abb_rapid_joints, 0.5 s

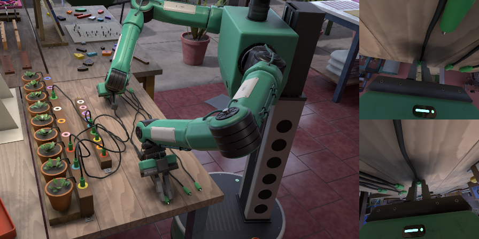R joints 96 10 -124 90 -107 96 -28, 613 -139 16, 25 -66 -71, 94 35 0, 13. L joints 99 66 -130 122 -113 105 -10, 383 483 16, -24 66 -71, -94 -35 0, 13. Torso joints 593. Camera 465 1272 803, -11 -84 -54, -99 8 8
T_ROB_R: MoveAbsJ [95.9,9.7,-124.0,89.8,-106.7,96.3,-28.3], vmax, fine, tool0;
T_ROB_R: g_MoveTo 12.7;
T_ROB_L: MoveAbsJ [99.3,66.1,-130.3,121.9,-113.1,104.9,-10.0], vmax, fine, tool0;
T_ROB_L: g_MoveTo 12.6;
Set_torso [592.6];

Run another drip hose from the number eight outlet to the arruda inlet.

T_ROB_R: MoveAbsJ [97.9,11.1,-121.7,91.9,-104.9,96.6,-27.2], vmax, fine, tool0;
T_ROB_R: g_MoveTo 0.4;
T_ROB_L: MoveAbsJ [102.0,67.9,-128.4,124.9,-112.9,106.8,-8.7], vmax, fine, tool0;
T_ROB_L: g_MoveTo 0.1;
